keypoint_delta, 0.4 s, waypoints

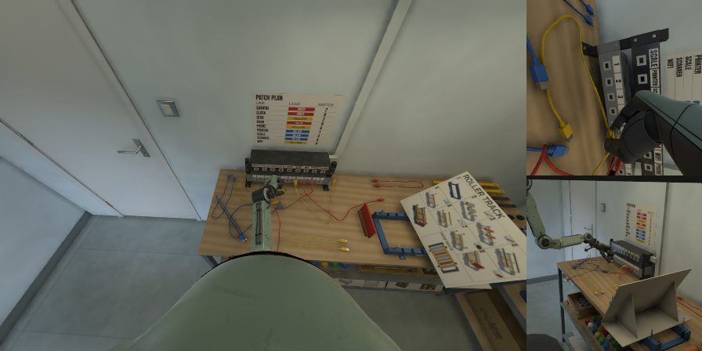R 102 847 581, 66 73 18, -23 -3 97, 1, tips 21 42 148, 23 70 150, 8 54 76, -13 51 67. Base. Head 2 51. Camera 944, 0 78 63, 100 0 0

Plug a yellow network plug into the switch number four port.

R509493486485497558478496545t505529488i504472487m500499501r500499500 B500500500
